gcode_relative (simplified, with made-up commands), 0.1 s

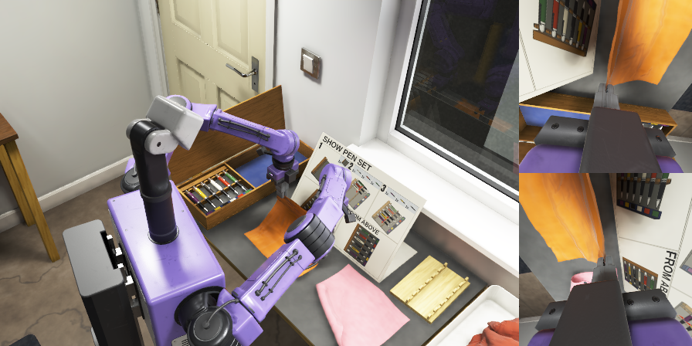R 562 74 105, 0 0 -100, 98 22 0, 2. L 514 282 105, 0 0 -100, -97 -23 0, 3. Base. Camera -117 -810 1309, 34 67 -66, 89 -45 0

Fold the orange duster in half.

T1 G91 G1 X0.0 Y0.0 Z0.0 A0.0 B0.0 C0.0 S0.0
T2 G91 G1 X0.0 Y0.0 Z0.0 A0.0 B0.0 C0.0 S5.0
